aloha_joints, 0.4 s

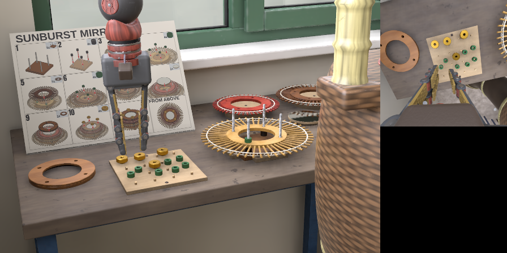R joints -52 28 40 85 -1 27 59, 369 440 86, 0 -1 -100, -10 -99 1, 28. Torso joints 320. Camera -647 569 474, 92 -23 -33, -25 -97 -3
[-0.916, 0.481, 0.702, 1.484, -0.014, 0.480, 1.028, 0.21, 0.320]

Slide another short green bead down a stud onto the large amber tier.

[-0.926, 0.579, 0.724, 1.421, -0.015, 0.413, 1.052, 0.21, 0.320]
